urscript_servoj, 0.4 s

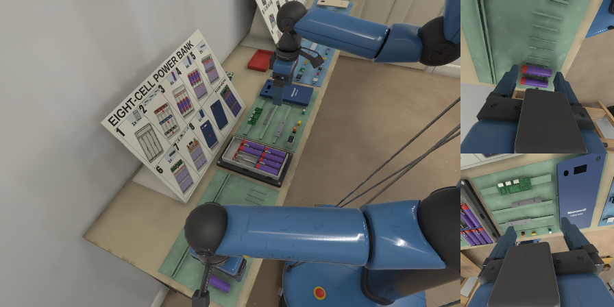R joints 0 -3 100 0 -98 0, 421 -217 104, 0 0 -100, 0 -100 0, 94. L joints 18 -5 90 0 -85 -109, 382 316 32, 0 0 -100, -100 0 0, 75. Torso joints 845. Base. Camera 270 422 626, 30 -53 -79, -91 -42 -7
servoj([0.0029, -0.0443, 1.7470, -0.0002, -1.7028, -0.0029]) # right
rq_move(0) # right
servoj([0.3228, -0.0870, 1.5672, 0.0013, -1.4815, -1.8955]) # left
rq_move(52) # left
set_torso([0.845])
set_base([0.000, 0.000, 0.0000])

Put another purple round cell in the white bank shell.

servoj([0.3228, -0.0824, 1.5439, 0.0014, -1.4617, -1.8953]) # left
rq_move(160) # left
set_base([0.000, 0.000, -0.0001])
